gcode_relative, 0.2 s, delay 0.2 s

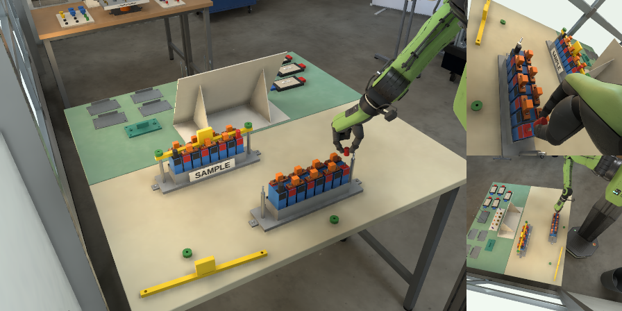R 242 -347 174, -11 -5 -99, 99 -13 -10, 4, tips 16 32 124, 17 57 125, 7 45 62, -10 43 56. Base. Camera 439 625 879, 10 -79 -60, -99 -10 -4

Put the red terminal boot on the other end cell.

G91 G1 X-1.3 Y2.4 Z-1.1 A0.3 B0.1 C-1.1 S0.0
